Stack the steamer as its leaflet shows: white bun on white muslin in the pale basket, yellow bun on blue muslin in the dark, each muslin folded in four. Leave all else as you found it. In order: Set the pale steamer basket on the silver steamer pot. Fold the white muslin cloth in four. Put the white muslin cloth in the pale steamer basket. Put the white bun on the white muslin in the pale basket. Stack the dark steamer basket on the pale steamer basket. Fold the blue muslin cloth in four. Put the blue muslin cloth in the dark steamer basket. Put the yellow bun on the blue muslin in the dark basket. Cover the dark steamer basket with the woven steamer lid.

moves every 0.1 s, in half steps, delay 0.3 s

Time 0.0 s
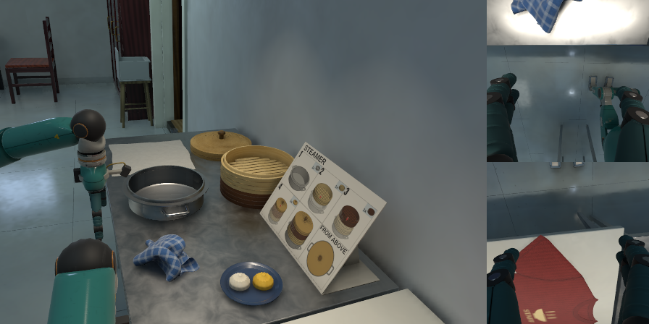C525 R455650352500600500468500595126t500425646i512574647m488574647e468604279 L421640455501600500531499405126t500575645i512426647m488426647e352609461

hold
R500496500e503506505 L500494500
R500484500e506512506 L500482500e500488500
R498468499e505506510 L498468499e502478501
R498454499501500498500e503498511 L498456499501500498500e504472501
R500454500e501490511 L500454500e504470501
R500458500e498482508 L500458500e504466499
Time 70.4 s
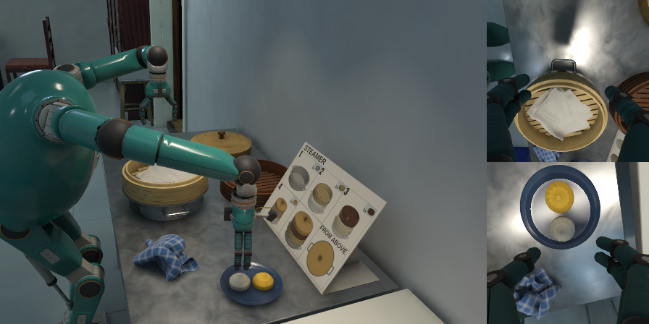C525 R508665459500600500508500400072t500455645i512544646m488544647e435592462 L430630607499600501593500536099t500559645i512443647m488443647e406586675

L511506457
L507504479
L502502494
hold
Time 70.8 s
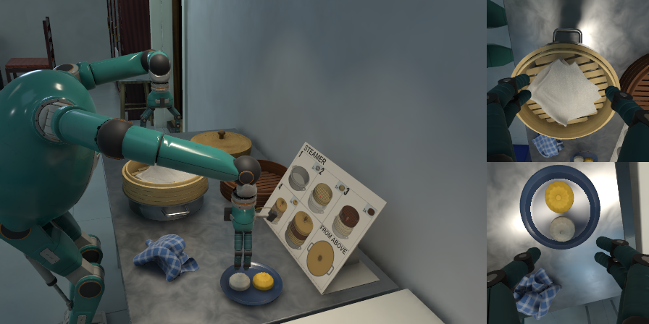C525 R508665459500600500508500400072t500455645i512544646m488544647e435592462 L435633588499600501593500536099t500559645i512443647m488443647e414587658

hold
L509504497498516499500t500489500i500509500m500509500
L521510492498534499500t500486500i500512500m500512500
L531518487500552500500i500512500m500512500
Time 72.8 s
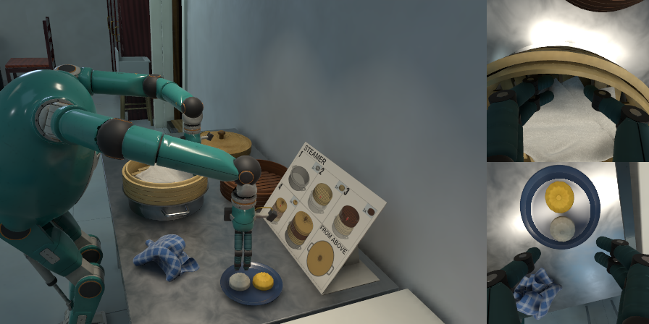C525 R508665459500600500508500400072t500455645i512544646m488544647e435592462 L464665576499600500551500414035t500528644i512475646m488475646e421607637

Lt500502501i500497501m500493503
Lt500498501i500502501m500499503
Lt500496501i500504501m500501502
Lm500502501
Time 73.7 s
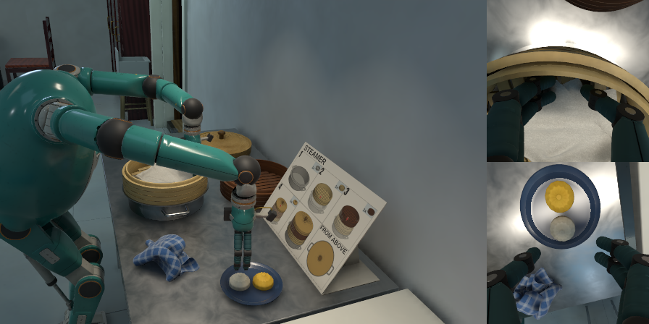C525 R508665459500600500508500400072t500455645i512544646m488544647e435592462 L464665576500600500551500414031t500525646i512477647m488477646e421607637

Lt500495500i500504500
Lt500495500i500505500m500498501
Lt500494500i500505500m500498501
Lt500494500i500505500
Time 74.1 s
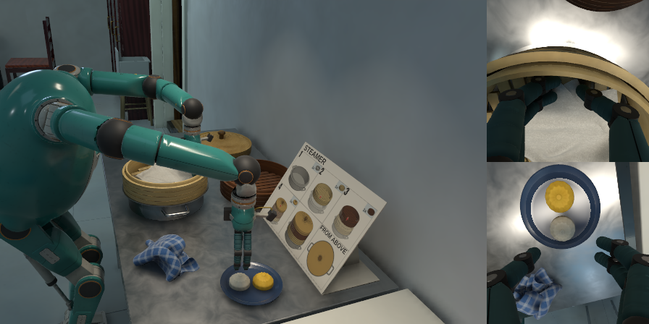C525 R508665459500600500508500400072t500455645i512544646m488544647e435592462 L464666576500600500551500414021t500519646i512483647m488478645e421607637

Lt500494500i500506500
Lt500494499i500506499m500498501
Lt500494499i500506499
Lt500494499i500506499m500498501
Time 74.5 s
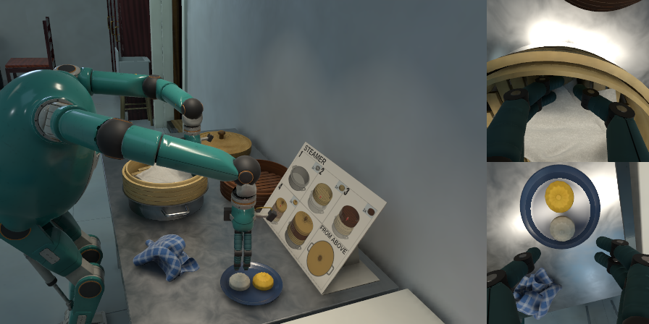C525 R508665459500600500508500400072t500455645i512544646m488544647e435592462 L464665576500600500551500414015t500515646i512488647m488477645e421607637

Lt500495500i500505500
Lt500495500i500504500
Lt500495500i500504500
Lt500494500
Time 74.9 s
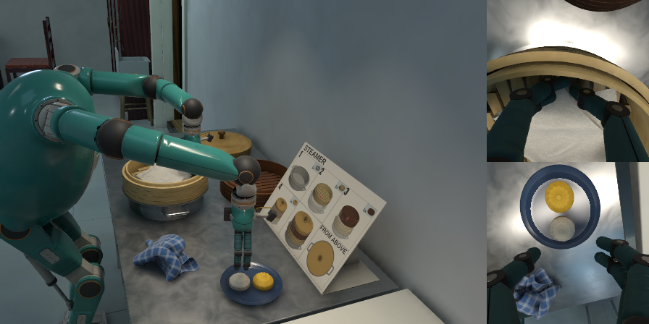C525 R508665459500600500508500400072t500455645i512544646m488544647e435592462 L464666576500600500551500414007t500510645i512494646m488477645e421607637

Lm500498501
Lt500490494i500508496m500506499
Lt500480488i500516492m500515496
Lt500474482i500522487m500521493
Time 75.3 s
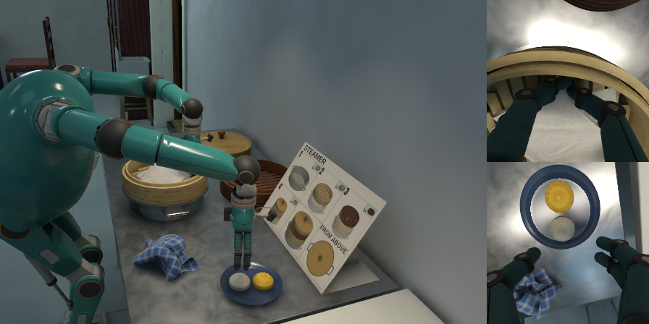C525 R508665459500600500508500400072t500455645i512544646m488544647e435592462 L464665576500600499551499414002t500506646i512498647m488476645e421607637

Lt500477485i500520489m500517495
hold
Lm500510497
hold
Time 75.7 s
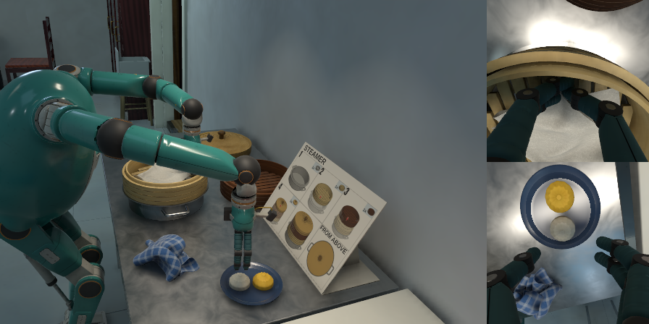C525 R508665459500600500508500400072t500455645i512544646m488544647e435592462 L464666576500600500551500414000t500499642i512500645m488487643e421607637

hold
L499492497
L496474492
L495462484500506500500
L495460477500510500500i500519490m500510496
L495464475500510500500
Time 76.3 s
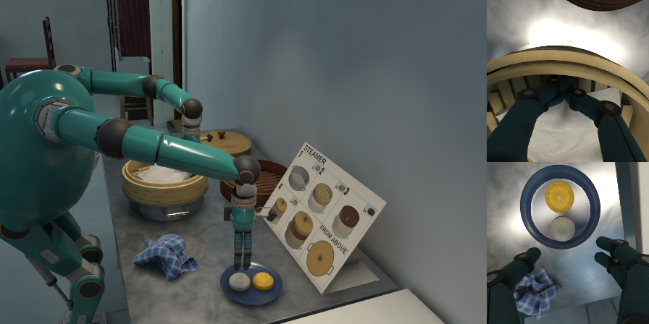C525 R508665459500600500508500400072t500455645i512544646m488544647e435592462 L464665576500600500551500414000t500498642i512501645m488487643e421607637

L496474480500510500500
L495486488t500481487
Li500518489
hold
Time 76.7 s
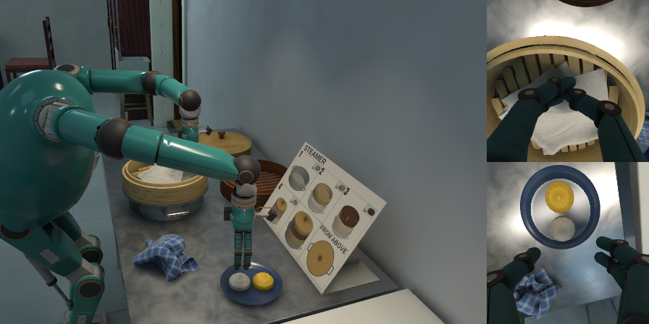C525 R508665459500600500508500400072t500455645i512544646m488544647e435592462 L463657571500600500545500411000t500498642i512502645m488487643e421602634

hold
hold
hold
hold
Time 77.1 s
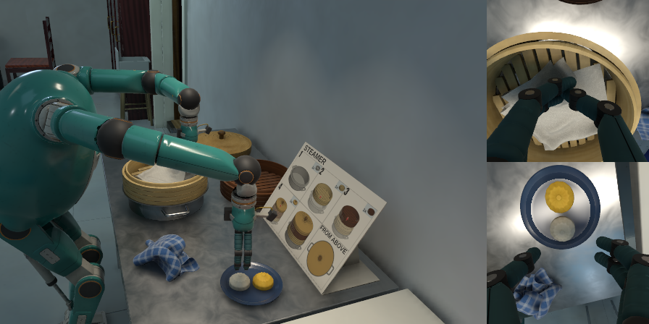C525 R508665459500600500508500400072t500455645i512544646m488544647e435592462 L462655571500600500543500410000t500498642i512502645m488487643e421601633

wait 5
R493492515500502500500t500504500i500496500m500497499 L494498505500492500500
R485484533500504500500t500512500i500488500m500489499 L489494509500482500500
R479472554500506500500t500512500i500488500m500488500 L481490515500472500500
R471464571500508500500t500512500i500488500m500488500 L473490519500462500500
R465458583500510500500t500504500i500497500m500497500 L470488522500456500500
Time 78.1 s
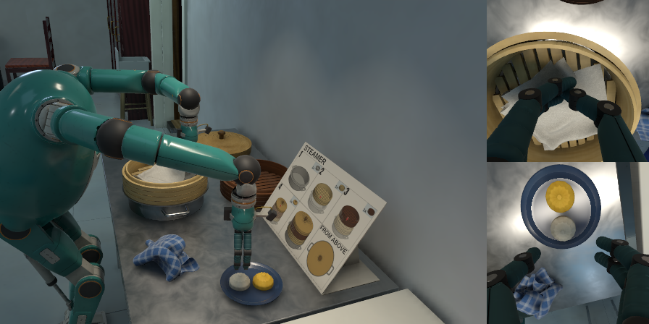C525 R508664460500600500508500400071t500456645i512544646m488543647e435591461 L462655571500600500546500411000t500498642i512503645m488487643e421601634

R462456589502512501500t500508498i500494499m500495499 L467488525500452500500
R460452592502512501500t500503500i500497500m500497500 L466490527499452502500m500510496
R462454595502512501500t500504500i500496500m500496500 L467492525499454502500
R461464597501512503500i500496501m500496501 L472494521500460500500t500481488
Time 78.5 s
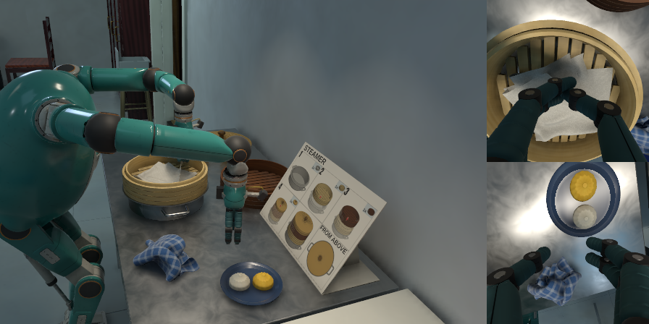C525 R502657475500600499502499400045t500469646i512531646m488531646e429587458 L456653575500600500568500427000t500497642i512503645m488488643e420600640

R458472600501512503500t500510498i500493499m500493499 L479496514500468500500
R457484602502512501500t500501500i500498500m500498500 L486498510499478502500
R459494602502512501500e523494520 L492498506499488502500t500484489i500515491m500508497
R457502604499512502500t500496501e533494529 Lt500485489i500513491
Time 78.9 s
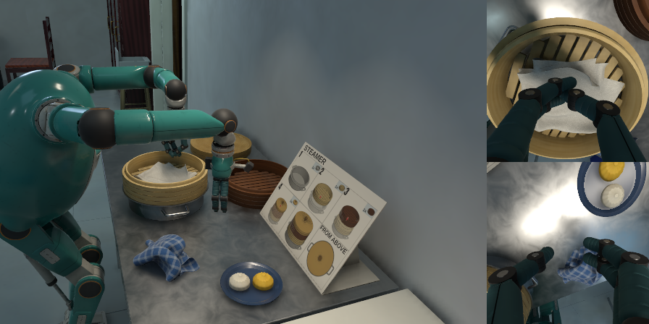C525 R493647495500600500493500400037t500473645i512527646m488527646e428584458 L449651580501600500589499454000t500496641i512503645m488491642e419599648

R457504604500512500500
R457508604502512501500 Lt500487490i500512492m500506497
R457506604502512501500 Lt500493495i500507496m500501500
R457506604502512501500 Lt500499498i500502499m500496501
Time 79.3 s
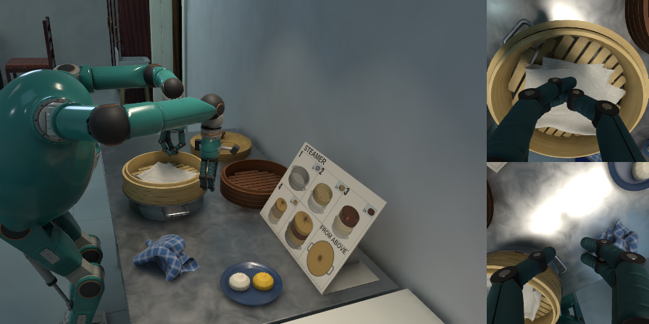C525 R483645518500600499484500401033t500475645i512525646m488525646e433583462 L447650582500600500593500464000t500495641i512503644m488490643e418599651

R460506601502512501500 Lt500505501i500498501m500492502
R463506591502512501500e543500562 Lt500508502i500495502m500490503
R467506578500510500500e534494557
R476504557500506500500 Li500495502m500496501
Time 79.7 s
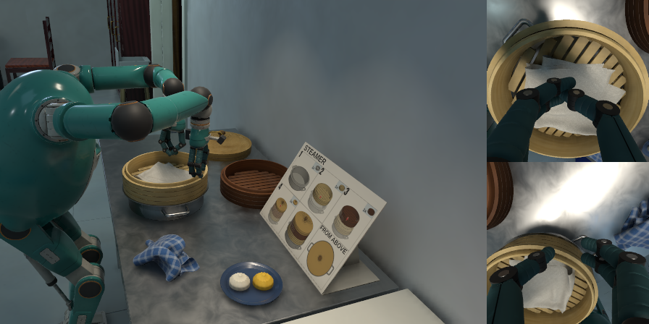C525 R473646541501600500475500403034t500474645i512525646m488525646e443584472 L447650582500600500593500464000t500496641i512502644m488489643e418599651

R484502537501504503500
R492498518 Lt500505502i500494503
Lt500509503i500491504m500503501
hold
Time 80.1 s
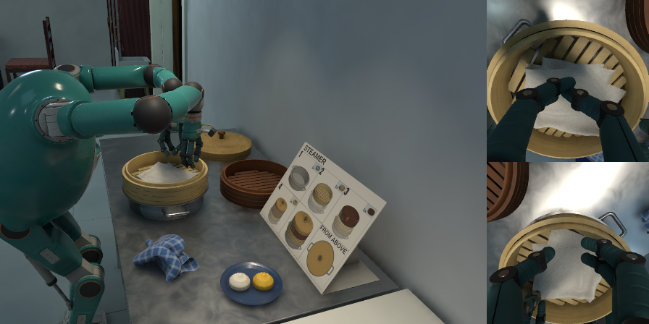C525 R466648558501600499468500405034t500474645i512525646m488525646e451584485 L447651582500600500593500464000t500500641i512501644m488480646e418599651

Li500491504m500503501
R500504500 L499498502t500518503i500481504m500505500
R501512503499500496500 L492486512t500527503i500477504m500495500
R503520505498500493500 L484474524t500529502i500465504m500486500
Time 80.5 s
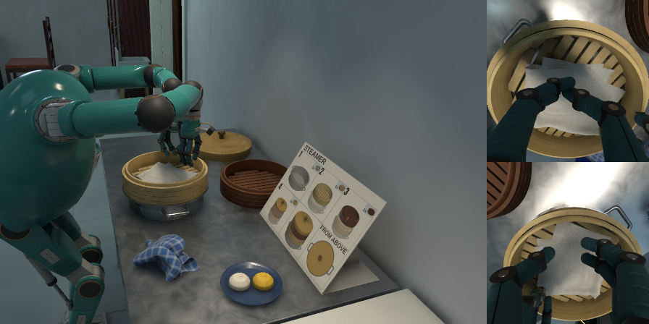C525 R465647560500600500467500406034t500474645i512525646m488525646e452584486 L447650582500600500593500464000t500501641i512501645m488481647e418599651

R504528508496500492500 L471464539500496500500t500529500i500469501m500477500
R503532509496500492500 L462460553502492501500t500527500i500470499m500474500
R502530507498500493500 L454462565502484501500
R499526502 L449468574500478500500t500509500i500490498
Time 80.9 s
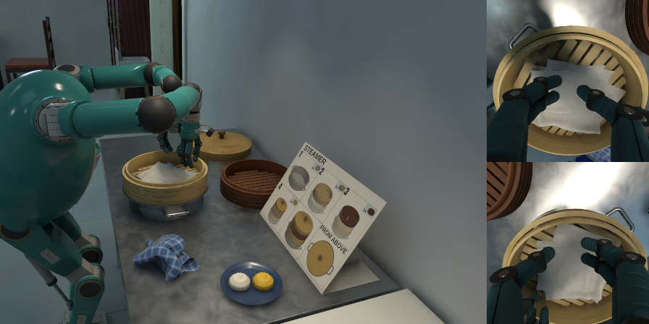C525 R465650561503600500467500406034t500474645i512525646m488525646e452585487 L446648584500600499593500464028t500525644i512480649m488479647e417598654

R501524498 L446472579499476502500
R501522498 L446474579501476503500
R500522500 L446476577501476503500t500500501
R500522500 L449476576499476502500t500499501i500501500
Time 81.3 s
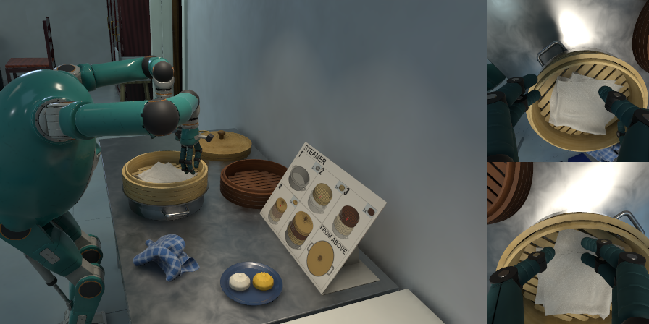C525 R466656562507600498467500406034t500474645i512525646m488525646e454587489 L436639598501600500597499475080t500550644i512452648m488454647e411593668

R500522500 L456478568499478502500
R500524500 L465482552502482501500
R500526500 L480490529i500501499
R500524500 L493496510499498502500
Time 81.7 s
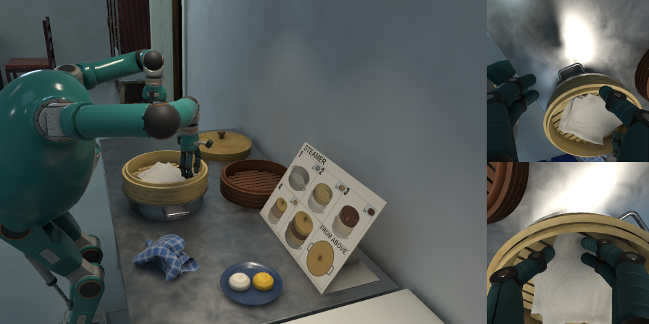C525 R466661562507600498467500406034t500474645i512525646m488525646e455590490 L424634615501600500600499493081t500550645i512451647m488453647e399591685

R500516500
hold
Rm500500501
hold
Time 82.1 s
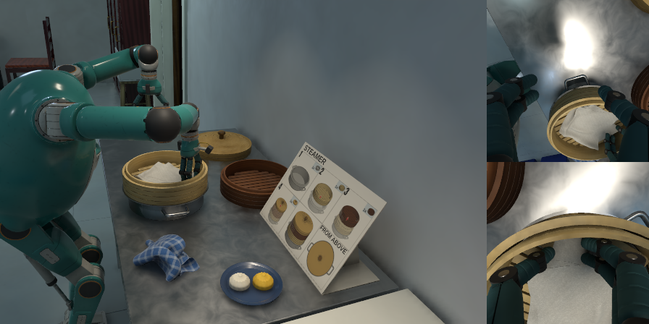C525 R466666562507600498467500406034t500474645i512525646m488525646e455592490 L419631623500600500600500501079t500549645i512453647m488453647e392589691

Rt500504500i500496500m500498501
Rm500497501
Rt500504500i500496500
Rt500504500i500496500m500497501
Rt500504500i500496500m500497501
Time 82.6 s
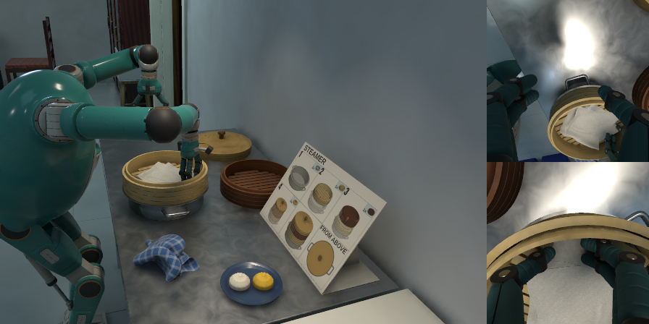C525 R466666562507600497467500406031t500476645i512523646m488525646e455592490 L419631623500600500600500501079t500549645i512452646m488453647e392589691

Rt500504500i500496500m500497501
Rt500504500i500496500m500497501
Rt500504500i500496500m500497501
Rt500504500i500496500m500497501
Rt500504500i500496500m500501501
